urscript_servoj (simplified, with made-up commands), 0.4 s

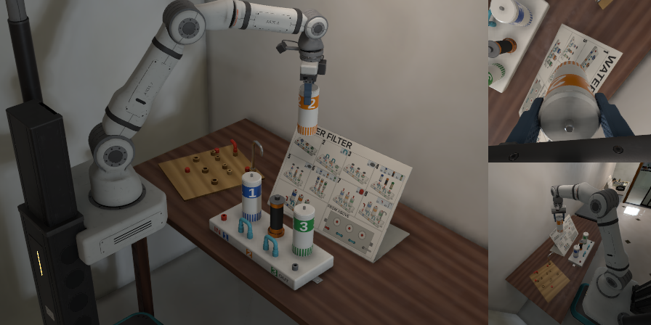R joints 23 29 76 0 76 30, 606 -226 403, 0 0 -100, 79 61 0, 59. Torso joints 538. Base. Camera -796 -1515 1375, 56 63 -54, 75 -67 0
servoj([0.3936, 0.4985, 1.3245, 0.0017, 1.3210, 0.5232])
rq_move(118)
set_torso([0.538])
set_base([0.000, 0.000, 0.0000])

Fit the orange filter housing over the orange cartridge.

servoj([0.5170, 0.3643, 1.6297, 0.0025, 1.1535, 0.1203])
rq_move(141)
